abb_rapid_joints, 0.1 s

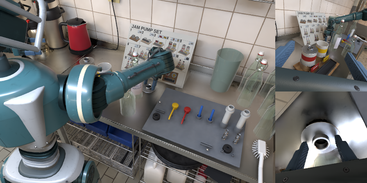R joints 86 48 -117 58 -65 71 52, 514 -399 28, -13 15 -98, -75 -66 0, 58. L joints 67 66 -76 98 -12 45 -94, 498 167 273, 24 -97 -10, -97 -24 -1, 110. Torso joints 508. Base. Camera -400 -401 819, 73 6 -68, 7 -100 0
T_ROB_R: MoveAbsJ [86.4,47.8,-117.0,58.0,-65.1,70.6,51.9], vmax, fine, tool0;
T_ROB_R: g_MoveTo 58.0;
T_ROB_L: MoveAbsJ [66.7,66.1,-76.2,97.6,-11.9,45.1,-94.1], vmax, fine, tool0;
T_ROB_L: g_MoveTo 110.0;
Set_torso [508.1];
Set_base [0.0,0.0,0.0];

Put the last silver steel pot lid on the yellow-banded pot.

T_ROB_R: MoveAbsJ [86.2,47.9,-117.0,58.3,-65.2,70.3,52.0], vmax, fine, tool0;
